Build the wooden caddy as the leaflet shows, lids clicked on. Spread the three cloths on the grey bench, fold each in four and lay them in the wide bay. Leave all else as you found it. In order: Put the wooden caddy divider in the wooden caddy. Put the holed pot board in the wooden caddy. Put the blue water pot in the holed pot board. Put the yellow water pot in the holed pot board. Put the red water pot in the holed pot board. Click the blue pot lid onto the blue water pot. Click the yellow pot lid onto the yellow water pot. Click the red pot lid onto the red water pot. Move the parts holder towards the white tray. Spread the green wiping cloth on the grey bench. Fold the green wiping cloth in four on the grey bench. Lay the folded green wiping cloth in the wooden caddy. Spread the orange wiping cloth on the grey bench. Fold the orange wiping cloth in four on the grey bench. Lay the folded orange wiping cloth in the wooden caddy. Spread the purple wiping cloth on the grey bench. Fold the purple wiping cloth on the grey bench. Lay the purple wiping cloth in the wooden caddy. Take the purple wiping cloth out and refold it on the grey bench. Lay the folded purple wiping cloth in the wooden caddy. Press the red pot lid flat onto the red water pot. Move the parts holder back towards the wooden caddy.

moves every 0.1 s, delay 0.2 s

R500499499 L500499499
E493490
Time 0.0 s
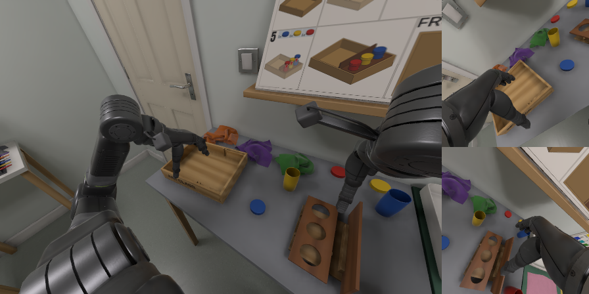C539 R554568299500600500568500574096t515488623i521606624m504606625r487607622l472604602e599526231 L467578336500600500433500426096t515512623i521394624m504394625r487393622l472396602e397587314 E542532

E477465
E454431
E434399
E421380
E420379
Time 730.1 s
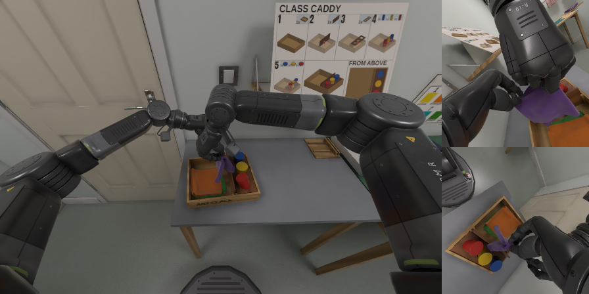C544 R498597343540584536412547488000t514537625i524551625m507552627r490543556l478542551e573544313 L495597362546589507412546488000t515461625i525448626m506446626r490457556l478458551e399572302 E500542

R522503502 L522502502501500498500
R519502501500500498500 L518502502
R515502501 L515502501500500499500
R508500500 L509501500e507499503
R503499499
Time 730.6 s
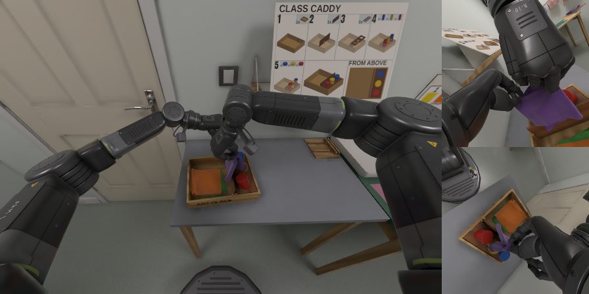C545 R508599344543583535414549488000t514537625i524551625m507552627r490543556l478542551e581545310 L506599364549587507414549489000t515461625i525448626m506446626r490457556l478458551e407575305 E500542

L500498499
hold
hold
hold
hold
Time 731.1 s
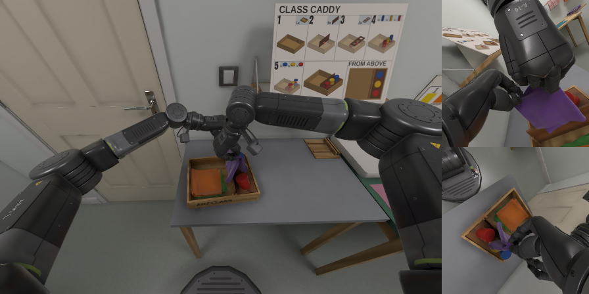C544 R510600344543583535414550488000t514537625i524551625m507552627r490543556l478542551e583545309 L508599364549587507414549489000t515461625i525448626m506446626r490457556l478458551e409575306 E500542

hold
hold
hold
R500499499
hold
R499499499
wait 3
R499505498501500499500 L498505499
R497512498 L496512498500500499500
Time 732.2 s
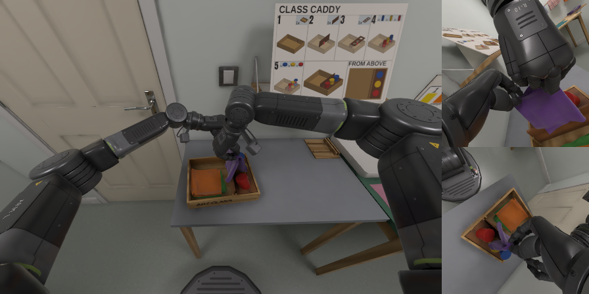C544 R510600344543583535414550488000t514537625i524551625m507552627r490543556l478542551e583545309 L508599364549587507414549489000t515461625i525448626m506446626r490457556l478458551e409575306 E500542

R494516498500500500500 L492517498
R490517498500500501500 L489518498500500500500
R486517497e490507504 L485517497500500502500
R482516496500500502500e486508505 L481516497
R477513495500500503500e484506505 L477513496499500503500
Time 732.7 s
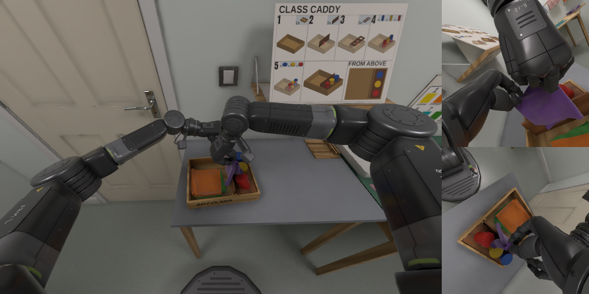C544 R507607344543583536414550488000t514537625i524551625m507552627r490543556l478542551e580549311 L504607363549587507414550489000t515461625i525448626m506447626r490457556l478458551e407579304 E500542

R474510495500500503500e482507505 L474509495499500503500
R473508495500500503500 L473508495500500503500
R473510495500500503500 L474511495500500503500
R475512496500500503500 L476512496499500503500e487500492
R477513496500500503500 L477512496499500503500e489499493
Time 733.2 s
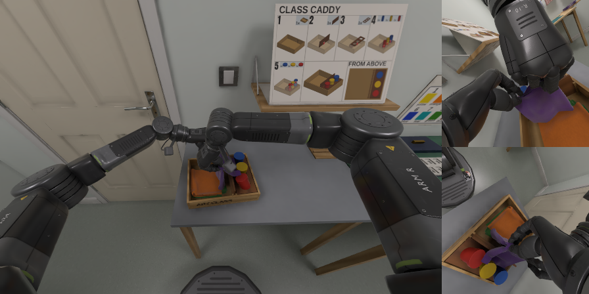C544 R494613342540585535412546488000t514537625i524551625m507552627r490543556l478542551e572552313 L491613362545589506412545488000t515461625i525448626m506447625r490457556l478458551e400581300 E500542

R481514496500500504500 L481514497500500503500
R485514497500500504500 L485514497500500503500
R489514497 L488514497500500503500
R491511498500500502500 L490511498500500503500
R495506498 L494506498
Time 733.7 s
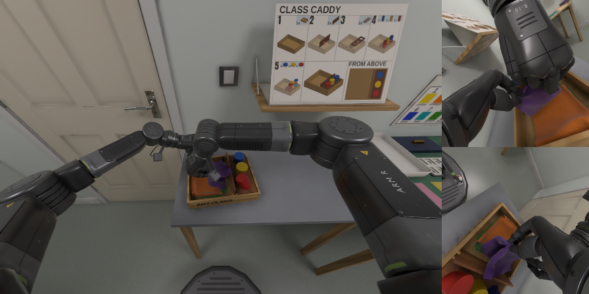C544 R484620341535587535410541488000t514537625i524551625m507552627r490543556l478542551e564558315 L482620361541591506410542488000t515461625i525448626m506447625r490457556l478458551e395581296 E500542

L499502499
hold
R501499499
hold
hold
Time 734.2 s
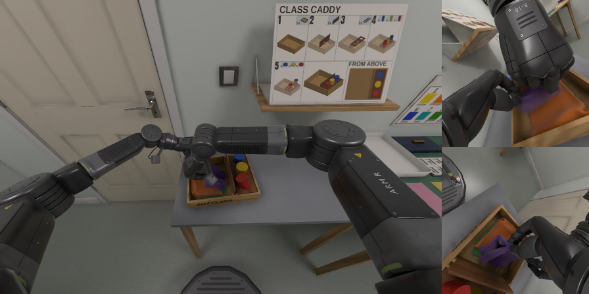C544 R481624341534588534409540488000t514537625i524551625m507552627r490543556l478542551e562560315 L479624360539592506409539488000t515461625i525448626m506447625r490457556l478458551e394582295 E500542

hold
R500499499 L500500499
R499501498500500501500 L499502498
R498503498 L497503498500500501500
R497503498500500501500 L497503499
R497503499500499501500 L497503499
R497503499 L497504499499500501500
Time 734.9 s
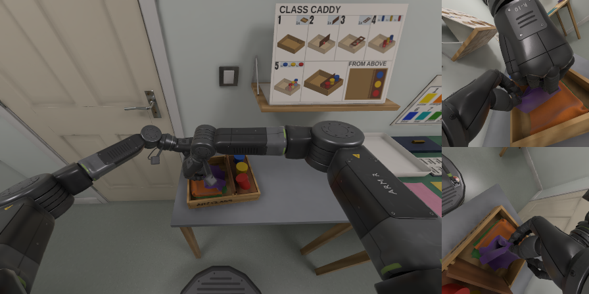C544 R481624341533588534409539488000t514537625i524551625m507552627r490543556l478542551e561561315 L478624360539592506409539487000t515461625i525448626m506447625r490457556l478458551e394583294 E500542

R497504498499500501500 L497503499
R497504498 L498503498
R498503498500500501500 L498503498
R498503498 L497503499500500501500
R497503498500500501500 L497503499
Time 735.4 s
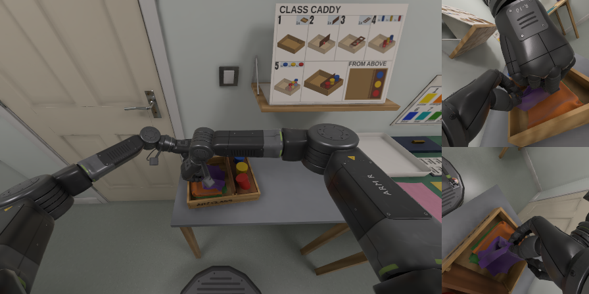C544 R478627340532589533408538487000t514537625i524551625m507552627r490543556l478542551e560563315 L476627360537593505408538487000t515461625i525448626m506447625r490457556l478458551e394583294 E500542

R497504499500500502500 L498504499500501501500
R497503498 L498504499500501501500
R498504498500500501500 L498504498500500501500
R498504498500500501500 L498504498
R498504499 L497504498500500501500
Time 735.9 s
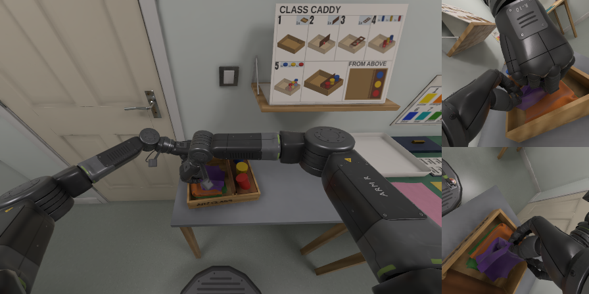C544 R477629340530589534408536487000t514537625i524551625m507552627r490543556l478542551e559565314 L474629360536593504408536488000t515461625i525448626m506447625r490457556l478458551e394584293 E500542

R498503499500500501500 L498504499500500502500
R499504499500500502500 L499504499
R499504499 L499504499500500502500
R499504499500500502500 L499504499
R499504498 L499504499
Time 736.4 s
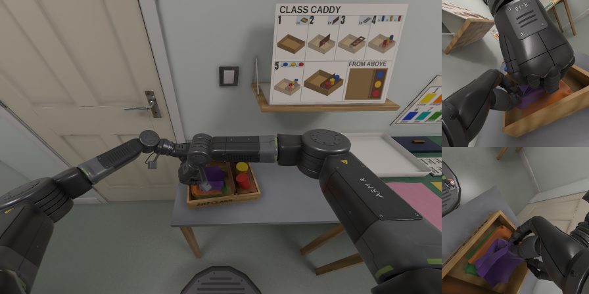C544 R475632340528590534407534487000t514537625i524551625m507552627r490543556l478542551e558567314 L473632359534594504407535487000t515461625i525448626m506447625r490457556l478458551e393584293 E500542

R499505498500500501500 L499505499500500501500
R499505499500500501500 L499504499500500502500e500497502
R499504499500500502500e499501500 L499504499
R499504499 L499504499500500502500
R500502499500500501500 L499503499
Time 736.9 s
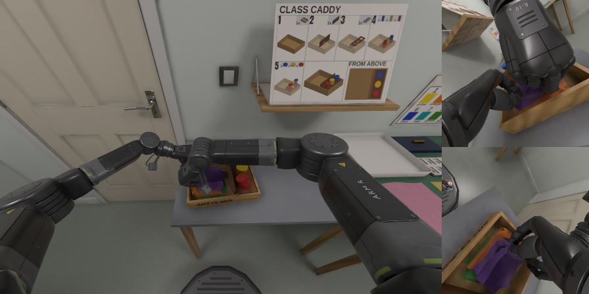C544 R474635340527590533406532487000t514537625i524551625m507552627r490543556l478542551e558569314 L472635359532594504406533487000t515461625i525448626m506447625r490457556l478458551e394585293 E500542

R500501498 L500501499
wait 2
R501499499
Rt502516495i499496499m499492496r500500501l500500501 Lt501486495i497506497m500505497r500500501l500500501
Rt502506497i500503500m499500497r500498504l501499504 Lt501495498i498498500m500499499r500502503l501501503
Rt501497499i500509500m499508498r500497508l501497507 Lt501504499i500489501m500493500r500502505l501502507
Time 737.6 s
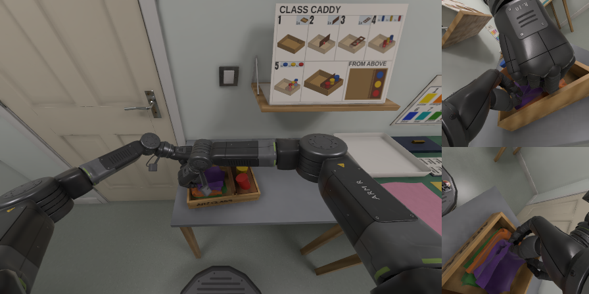C544 R473637340525591533406531487000t514537625i524551625m507552627r490543556l478542551e558570314 L471637359531595504406531487000t515461625i525448626m506447625r490457556l478458551e394584293 E500542

Rt501494499i500511500m499509499r500499505l500498504 Lt500508499i500490499m500492500r500502508
Rt501492500i500509500m500508500r500500502 Lt500509500i500492499m500493500l500501504
Rt500495500i500504500r500500502l500500502 Lt500505500i499497499r500500504
Rt500498500r500499503 Li499500500m500499500l500500501
Rm500504501r500500502 Li500501500l500500501
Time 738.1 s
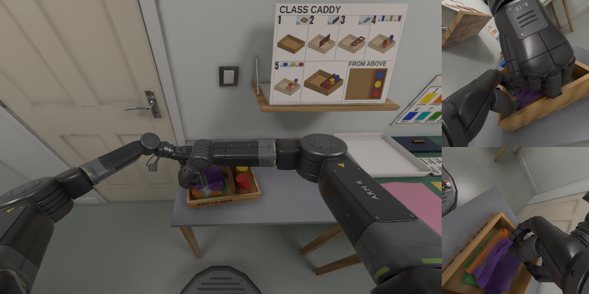C544 R473637340525591533406531487011t515534624i524561625m506559625r490541563l478539557e558570314 L471637359530595504406531487012t515466624i524439626m506439625r490460564l479461558e394584293 E500542

Rr500500502l501500501
Rl501500501
hold
Rt500503500i500499500m500501501
Rt501508498i499497499m500498499r500500497l500500498
Rt501510498i499496499m500497499
R501497499t500506498r500500497l501500497 L501496499
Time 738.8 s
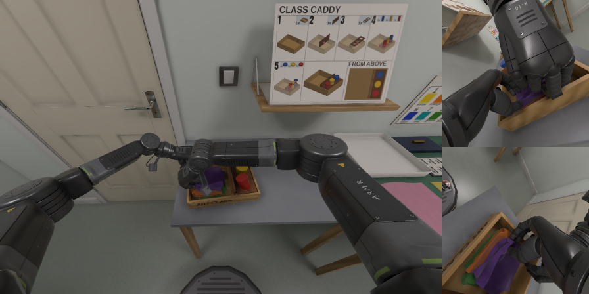C544 R473636340525591533406530487014t515532624i524562625m506561625r490540566l479539559e558570314 L471637359530595504406531487016t515469624i524438625m506437625r490460566l478461559e394584293 E500542

R501492498t500501500i500499500m500499500r500500497 L500491500
R500487498t499496501i501501501m500501501r500500497l500500498 L499486500501500500500
R499485498r500501498 L498484501
R499483497t499493502i501503501m500504502r500500502l500500502 L498482501
R499481496i500502500m500503501 L498481502
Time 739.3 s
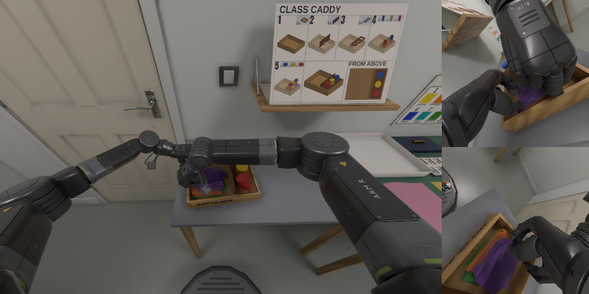C544 R473633339525591533406531487007t515537623i523560625m506559624r490540561l479539555e558568314 L470633359531595504406531488016t515469624i524438625m506437625r490460566l478461559e393583293 E500542

R499479496t500496501 L498480501
R499479496r500500502l500500502 L498479501
R499479495r500500502 L498478502
R499480494r500500502l500500502 L498479502
R499481494 L499481501e497489502
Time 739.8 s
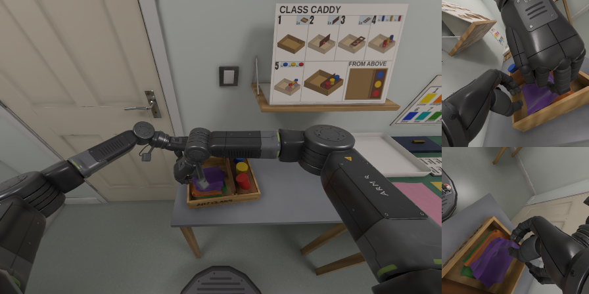C544 R472624338525591533406531487016t515531624i524562625m506562625r490540564l479539558e558564315 L469624361531595504406531488016t515469624i524438625m506437625r490460566l478461559e391579293 E500542

R500482494 L499482501
R500484494e498488501 L499484501
R500486495 L499486501
R500491496 L500491500
R501495498
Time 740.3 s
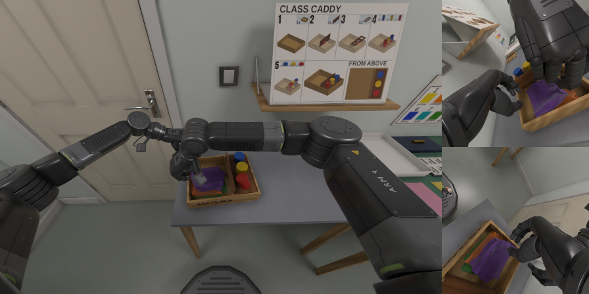C544 R471615335525591533406531487016t515531624i524562625m506562625r490540566l479539560e558558315 L468615362531595504406531488016t515469624i524438625m506437625r490460566l478461559e390574294 E500542

L501498499
hold
R501499499
hold
R502499499499501500500t500497500i500503500m500503500 L501499499500499500500t500504500i500495500m500496500
R508498498499502501500t500491500i500509500m500509500 L502499498500496500500t500509500i500491500m500491500
R515497498499504502500t500486500i500514500m500514500 L504499496500493500500
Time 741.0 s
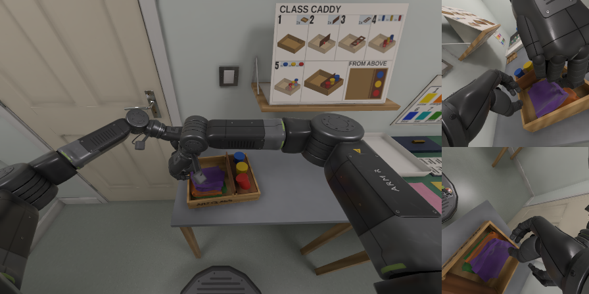C544 R471613335525591533406531487016t515531624i524562625m506562625r490540566l479539560e558557315 L467613362531595504406531488016t515469624i524438625m506437625r490460566l478461559e390573294 E500542

R522496498499506503500t500484500i500516500m500516500 L506499495499491501500
R527496498498508503500t500483500i500517500m500517500 L507499495499489502500
R530496498498509504500t500482500i500517500m500517500 L508500495499487502500
R530496499498509504500t500482500i500515500m500517500 L508500494499486501500
R530496499498508504500t500483499i500516500m500517500 L508500494499487501500
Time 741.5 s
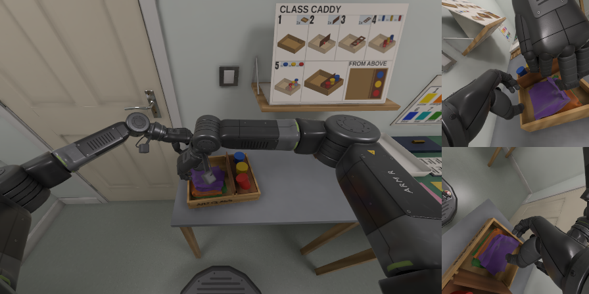C544 R479612334524593529404527494055t515512625i524582625m506582626r490540566l479539560e567557314 L469613361529596507408530475034t515478624i524429625m506429625r490460566l478461559e387572292 E500542

R529497499497508504500 L508500493499487501500
R530497499497509504500 L508501493499487502500e496485500
R530497499497509504500e530499488 L509501493498487502500
R530497499498508504500 L509500493498487501500
R530498499498508504500 L510501493499487501500
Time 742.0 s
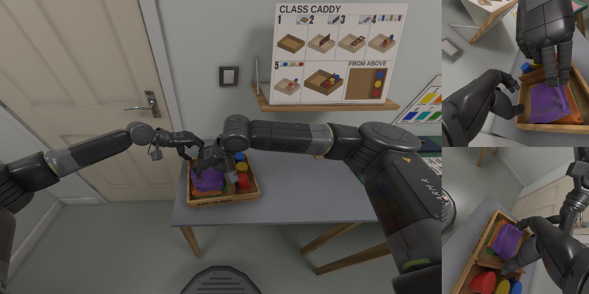C544 R492611333521595522402520507096t515490624i524604625m506604626r490540566l479539560e584559309 L472614359525596511415527455034t515478624i524429625m506428625r490460566l478461559e384567290 E500542

R529499499498508503500 L510501493499487501500
R529499499498508503500 L510502492498487501500
R529499500498508503500 L510502492499487501500
R529499500498508504500 L510502493499487502500
R529499500498508504500 L510502493499487502500
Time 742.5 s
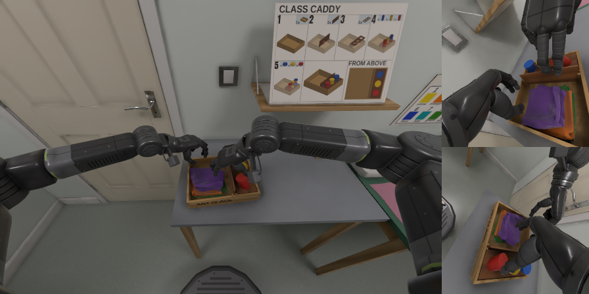C544 R509611333517597515404514522096t515490624i524604625m506605626r490540566l479539560e599559301 L477616355519597513428523434034t515478624i524429625m506428625r490460566l478461559e384565292 E500542

R530499500498508503500 L510502492499486501500
R530499500497507503500 L510503491499487501500
R529499501497507503500 L511504491499487501500
R529500501498508503500e520497478 L511505491498487502500
R529500501498508504500 L511505491498487502500
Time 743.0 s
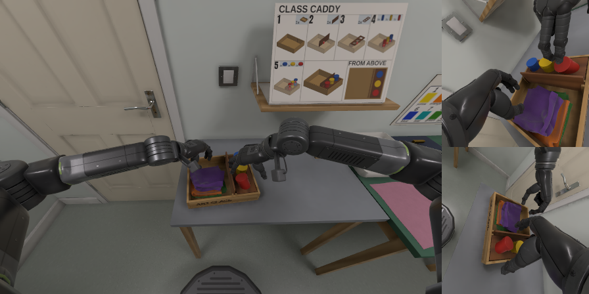C544 R524611333512599509407508535096t515490624i524604625m506605626r490540566l479539560e612561290 L481617352514598515445520419034t515478624i524429625m506428625r490460566l478461559e388571294 E500542

R529499502498508504500 L512506491499487501500
R529500502498508503500 L512507490499487501500
R529500502498508503500 L512508491499487502500e522509512
R529500502498508503500 L512510491499487502500
R528500502498507504500 L512515492499488501500
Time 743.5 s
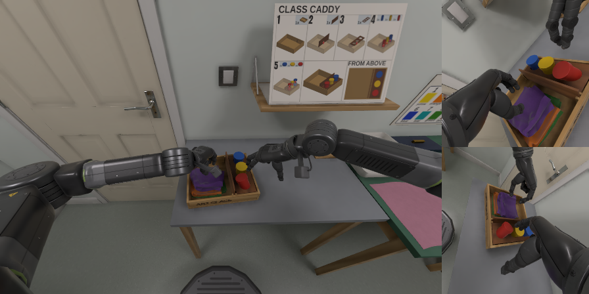C544 R538611334507600504412504548096t515490624i524604625m506605626r490540566l479539560e621560279 L487621347508599515465517408034t515478624i524429625m506428625r490460566l478461559e397577299 E500542

R527501502498507503500 L511520492499489501500
R521500502499506502500 L508520494499491501500
R514500501499504502500 L505515496499494501500
L502508498500497501500
R501499499
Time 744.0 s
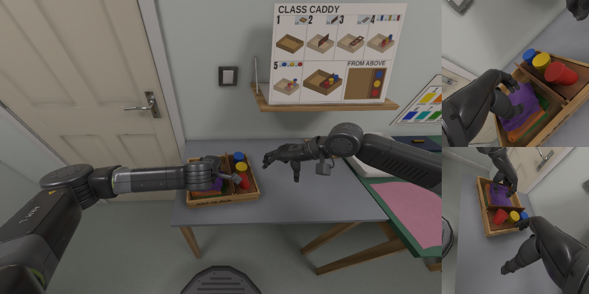C544 R552612335501600500419501559096t515490624i524604625m506605626r490540566l479539560e627560268 L493629344503599514484514402034t515478624i524429625m506428625r490460566l478461559e408584303 E500542

hold
hold
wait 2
R498499499 L498499499
hold
hold
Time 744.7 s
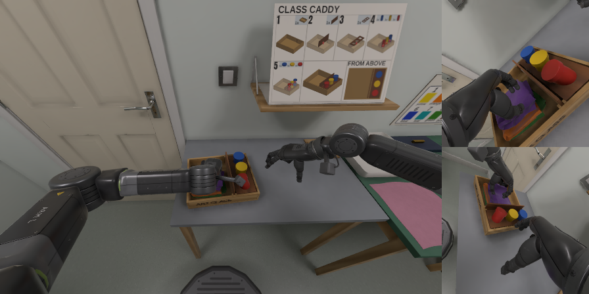C544 R554612336500600499420500560096t515490624i524604625m506605626r490540566l479539560e628560267 L494632343501599514487514402034t515478624i524429625m506428625r490460566l478461559e410586303 E500542

hold
hold
L499499499498498500500
L499500499497497500500
L499502500496496500500
L499504500495495499500
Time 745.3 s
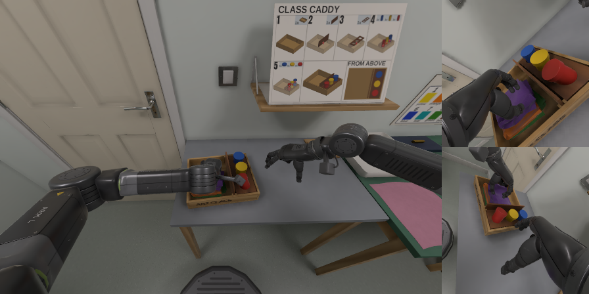C544 R554612336500600499420500560096t515490624i524604625m506605626r490540566l479539560e628560267 L493632343501599513488513402034t515478624i524429625m506428625r490460566l478461559e410586303 E500542

L499505500495495499500
L499505499496496500500e504499503
L499505499497497501500
L499504500497497500500
L499505499497498500500
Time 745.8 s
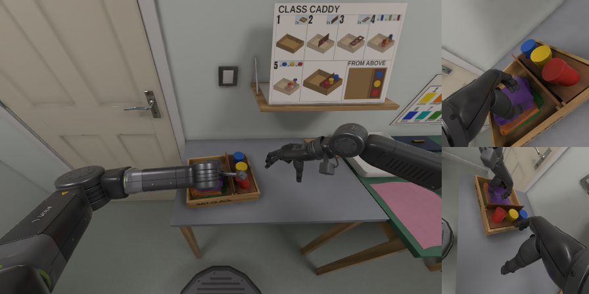C544 R554612335500600499420500560096t515490624i524604625m506605626r490540566l479539560e628560267 L493634343501600505496505400034t515478624i524429625m506428625r490460566l478461559e412586304 E500542

L499505499498498500500
L499505499
L499505500499499500500
L499505500499499500500
L499505500
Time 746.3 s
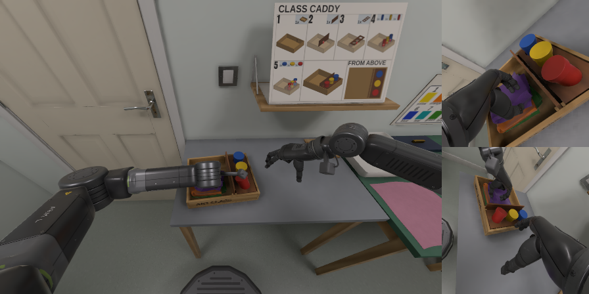C544 R554612335500600499420500560096t515490624i524604625m506605626r490540566l479539560e627560267 L493637343500600501499501400034t515478624i524429625m506428625r490460566l478461559e414587304 E500542

L499505499
L499505499
L499505499
L499504499
hold
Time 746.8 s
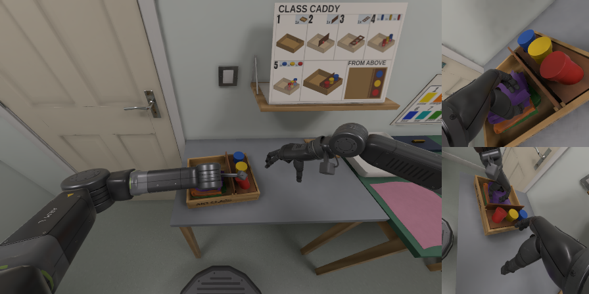C544 R554612335500600499420500560096t515490624i524604625m506605626r490540566l479539560e627560267 L493640343500600500500500400034t515478624i524429625m506428625r490460566l478461559e414589304 E500542

hold
hold
L500498499t500496500i500505500m500504500
L500498498
L500498497t500496500i500505500m500504500
L499499496t500497500i500505500m500504500
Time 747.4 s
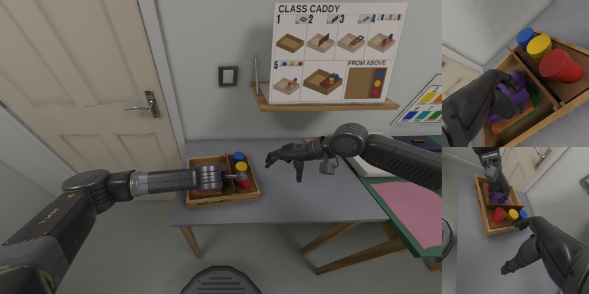C544 R554612335500600499420500560096t515490624i524604625m506605626r490540566l479539560e628560267 L493641343500600500500500400030t515476624i524432625m506431625r490460566l478461559e414589303 E500542

L499499496t500497500i500505500m500504500
L499499496t500497500i500505500m500504500
L500499496t500497500i500505500m500505500
L500499496t500497500i500505500m500504500
L500498496t500497500i500506500m500505500
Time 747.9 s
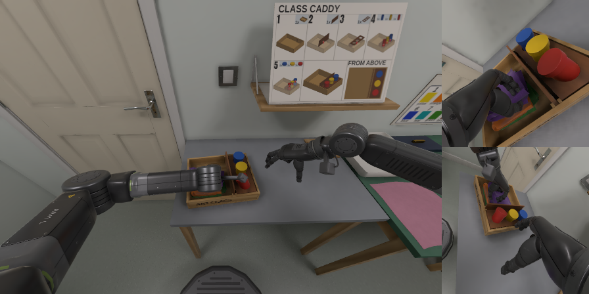C544 R554612335500600499420500560096t515490624i524604625m506605626r490540566l479539560e628560267 L493641342500600500500500400018t515471624i524439625m506437625r490460566l478461559e414590303 E500542

L500498496t499496500i500506500m500505500
L500499496i500506500m500505500
Lt500496500i500506499m500505500
L499499498t500496500i499506498m500505500
Lt500496500m500505500
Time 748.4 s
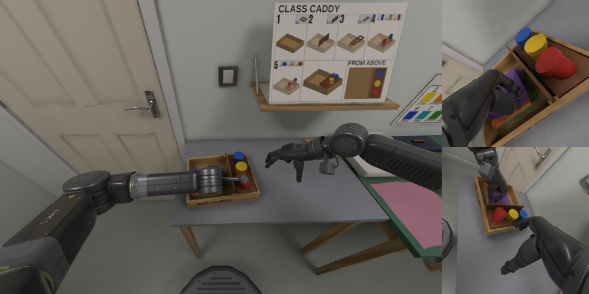C544 R554612335500600499420500560096t515490624i524604625m506605626r490540566l479539560e627560267 L494641340500600500500500400005t515466624i524448626m506445625r490460566l478461559e414590303 E500542

Lt500496500m500505500
Lt500495500i500502500m500505500
Lt500494500
Lt501493500
Lt501491499
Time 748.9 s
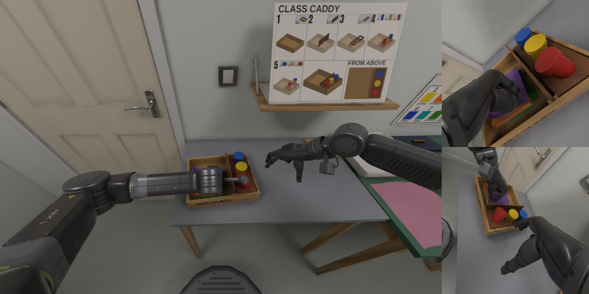C544 R554612335500600499420500560096t515490624i524604625m506605626r490540566l479539560e627560267 L494641340500600500500500400000t514464625i524451625m506450626r490460566l478461559e414590303 E500542

Lt501492498i499504499m500505498
Lt501488496i498506498m500508496r500500498l500500498
L499499498499500500500t502485494i497507497m499509495r500500497l501500497
Lr500500497
L500498496499500500500r500500497l501499497
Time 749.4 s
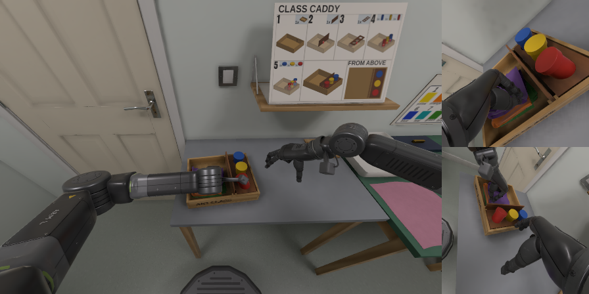C544 R554612335500600499420500560096t515490624i524604625m506605626r490540566l479539560e627560267 L494641340500600500500500400000t515462626i525452625m507450627r490460565l478461558e414590303 E500542

L500498495498501500500t502484495r500500497
L500498494r500500497l500500498
L499498494498501500500r500500497l500500498
L499498494497501500500l500500498
L499498494497501500500r500499497l500499498
